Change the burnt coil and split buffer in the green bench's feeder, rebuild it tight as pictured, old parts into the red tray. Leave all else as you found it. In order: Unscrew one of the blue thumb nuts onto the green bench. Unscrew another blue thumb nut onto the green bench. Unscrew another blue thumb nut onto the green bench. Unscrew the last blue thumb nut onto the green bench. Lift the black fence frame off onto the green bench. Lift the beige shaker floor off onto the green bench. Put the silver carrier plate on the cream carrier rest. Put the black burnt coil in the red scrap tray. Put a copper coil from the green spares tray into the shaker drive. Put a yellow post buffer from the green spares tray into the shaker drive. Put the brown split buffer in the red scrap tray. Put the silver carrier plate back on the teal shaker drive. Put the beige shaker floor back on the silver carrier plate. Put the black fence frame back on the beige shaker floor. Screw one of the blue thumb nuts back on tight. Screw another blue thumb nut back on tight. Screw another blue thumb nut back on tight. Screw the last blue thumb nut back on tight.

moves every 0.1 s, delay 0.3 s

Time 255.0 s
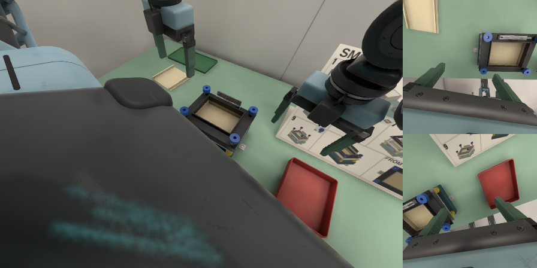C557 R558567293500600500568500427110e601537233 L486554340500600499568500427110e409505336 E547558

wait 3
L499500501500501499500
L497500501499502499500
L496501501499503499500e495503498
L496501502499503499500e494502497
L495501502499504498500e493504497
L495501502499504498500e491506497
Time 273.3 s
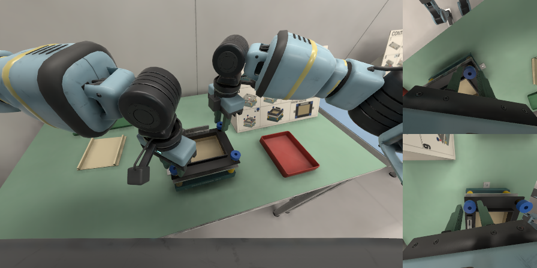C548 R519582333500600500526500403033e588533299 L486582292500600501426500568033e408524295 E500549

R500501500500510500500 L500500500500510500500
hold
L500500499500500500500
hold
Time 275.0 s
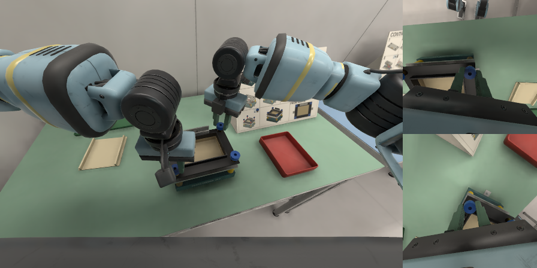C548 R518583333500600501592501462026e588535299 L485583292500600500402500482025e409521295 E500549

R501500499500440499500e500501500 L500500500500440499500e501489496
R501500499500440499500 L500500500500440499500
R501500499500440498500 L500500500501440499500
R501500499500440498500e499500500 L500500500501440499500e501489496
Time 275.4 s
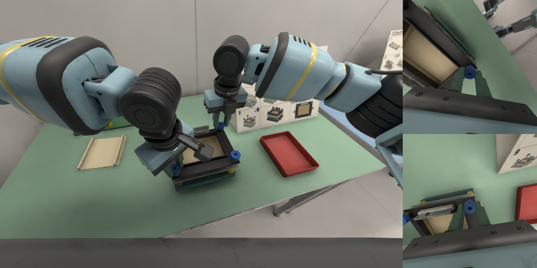C548 R518582333499600501588500548026e589535299 L486582292500600500452500412025e409516293 E500549

R501500499500440499500 L500500500501440499500
R501500499501440499500 L500500500501440499500e503488496
R502500500501440499500 L500500500501440499500
R502500500500440499500e501499500 L500500500501440499500e503486495
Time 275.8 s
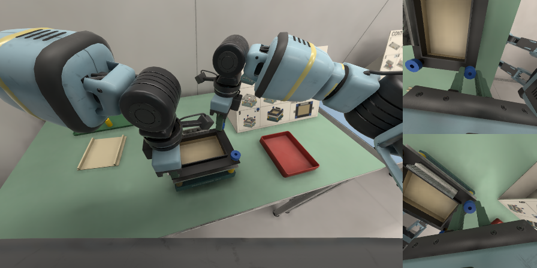C548 R518582333499600500518500598026e588536299 L485582292500600500538500407025e410511292 E500549

R501500500500440499500 L500500500500440499500
R501500500500440499500 L500500500500440499500e504485494
R501500500500441499500 L500500500500440499500
R501500500500440499500e501499499 L501500500500440499500
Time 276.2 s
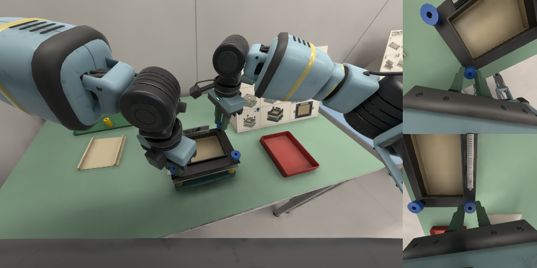C548 R518582333500600500435500576026e588536299 L485582292500600500596500471025e411506290 E500549

R501500500501440499500 L501500500501440499500
R501500500501441499500 L501500500501441499500e506482492
R501500500500445499500 L500499500501445498500
R501500500500456499514 L500499501501456498514
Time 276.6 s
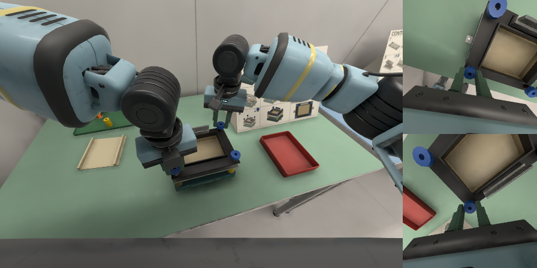C548 R518582333500600500400500498026e588537299 L486582292499600500583501556025e414500288 E500549

R501500500500491499508e500498500 L500499501501492499509
R500500500500528500500 L500500500500528500500
R499500501500549500500 L500500500500549500500e495513506
R499500500500557500500 L500500500500557501500
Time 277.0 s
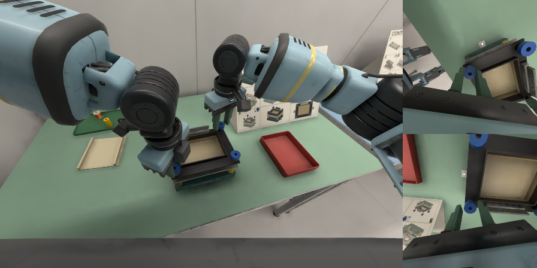C548 R519582332500600500415500447039e588537299 L485582292500600500543500590025e415496286 E500549

R500500500500560501500e501497500 L500500500500560501500e495513506
R500501500500560501500 L500500500500560501500
R500500500500560500500 L500500500500560501500
R500500500500560500500e499498500 L500500500500560500500e496513505
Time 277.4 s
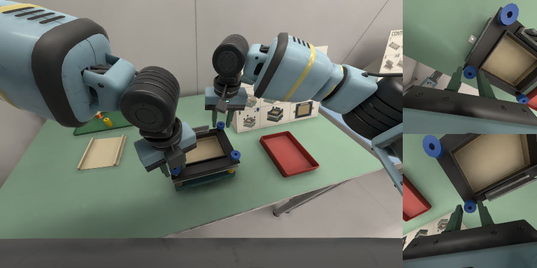C548 R518582333500600500403500523034e588536299 L485582292500600500594500533034e412502289 E500549

R500500500500560500500 L500500500500560500500
R500499500500560501500 L500500500500560501500
R500501499500560501500e501499500 L500501500500560501500e499513505
R500500500500560500500 L500500501500560501500
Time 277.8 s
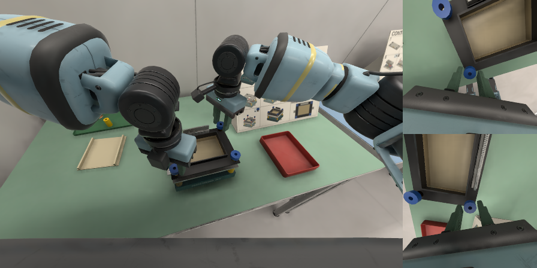C548 R519582333500600501457500590034e588536299 L485582292500600500585500447034e410508291 E500549

R500499500500560500500 L500500500500559501500e500509503
R500500500500560501500 L500501500500559501500
R500500500500559501500e500496500 L500500500500560501500
R500500500499560501500 L500500500500560501500
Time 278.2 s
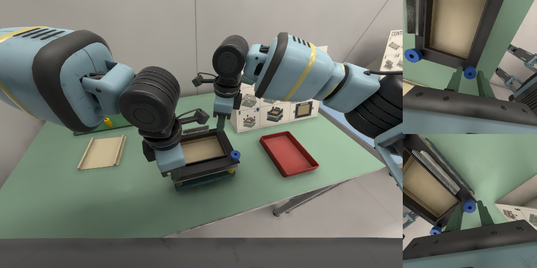C548 R518582333501600501543499590034e588536299 L486582292500600500513500401034e409513293 E500549

R500500500500560501500 L500500500500560501500e499510504
R500501500500560500500 L500500500500560501500
R500500500500560500500 L500500500500560501500e500507502
R500500500500560501500e501497500 L500501500500560501500
